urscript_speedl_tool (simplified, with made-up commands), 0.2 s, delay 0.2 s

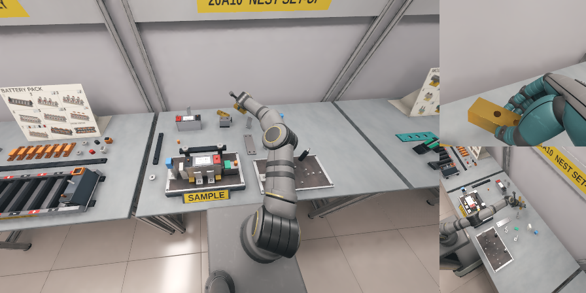R 130 583 752, -32 86 39, 77 0 64, 19, tips 11 23 104, 17 54 105, 3 55 105. Base. Head -6 53. Camera 690, 0 80 61, 100 0 0

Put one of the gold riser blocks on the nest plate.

speedl(in_tool([0.000, 0.001, 0.001, 0.01, 0.00, 0.01]), a=5)
rq_move(244)
set_thumb([0.000, 0.000, 0.000])
set_index([0.000, 0.000, 0.000])
set_middle([0.000, 0.000, 0.000])
set_base([-0.043, 0.148, -0.01])
set_head([0.00, 0.00])
